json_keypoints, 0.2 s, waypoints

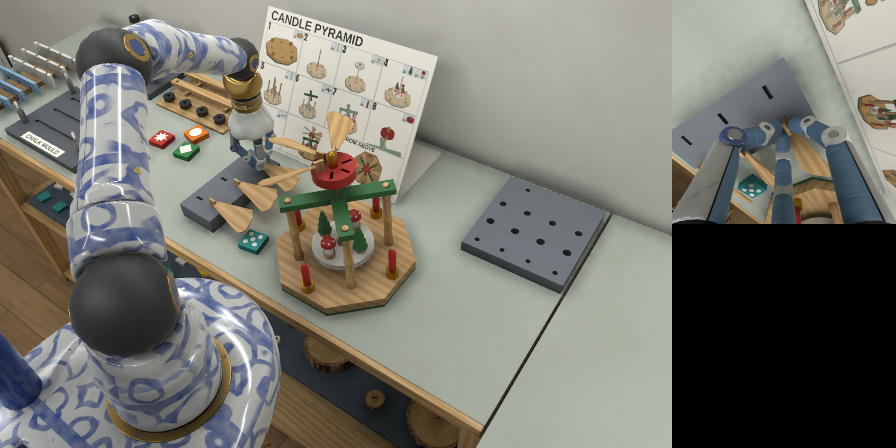R 555 323 57, 1 4 -100, 47 -88 -3, 7, tips 0 -11 146, 13 7 148, -8 3 147. Base. Camera -89 -444 879, 52 46 -72, 60 -80 -8
{"arm": {"points": [554.3, 318.0, 177.1, 548.9, 334.8, 57.7, 561.5, 311.1, 56.8], "thumb": [0.0, -10.9, 146.3], "index": [13.1, 6.9, 147.6], "middle": [-7.8, 3.1, 147.3]}, "base": [0.0, 0.0, 0.000]}

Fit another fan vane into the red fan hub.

{"arm": {"points": [554.4, 318.1, 176.6, 550.7, 331.9, 57.0, 560.1, 314.2, 56.4], "thumb": [0.0, -2.2, 142.8], "index": [1.1, 0.4, 141.1], "middle": [1.6, -0.8, 140.8]}, "base": [0.2, 0.0, 0.000]}
